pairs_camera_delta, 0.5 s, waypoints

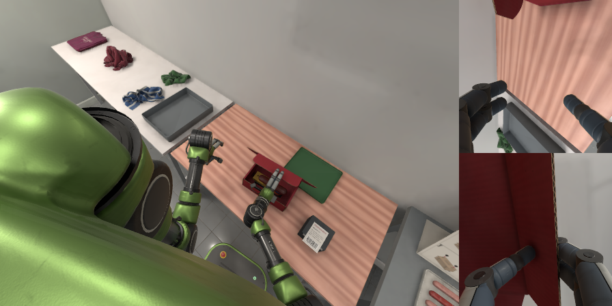R 230 93 837, 54 -83 17, -17 -30 -94, 0, tips 0 -9 144, 12 9 146, -12 9 146. L -70 -8 906, 30 -8 95, -46 86 22, 70, tips 0 44 145, 12 -43 146, -12 -43 146. Base. Camera 1005, 0 -55 -84

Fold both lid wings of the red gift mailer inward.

R: position x=+2 y=-1 z=+0 rotation rx=-4.3 ry=-2.2 rz=+1.9 grip=+9 thumb thumb_x=+0 thumb_y=-5 thumb_z=+0 index index_x=+0 index_y=+5 index_z=+0 middle middle_x=+0 middle_y=+5 middle_z=+0 | L: position x=+0 y=+0 z=+0 grip=+1 thumb thumb_x=+0 thumb_y=+0 thumb_z=+0 index index_x=+0 index_y=+0 index_z=+0 middle middle_x=+0 middle_y=+0 middle_z=+0 | base forward=+0 left=+0 turn_left=+0.0
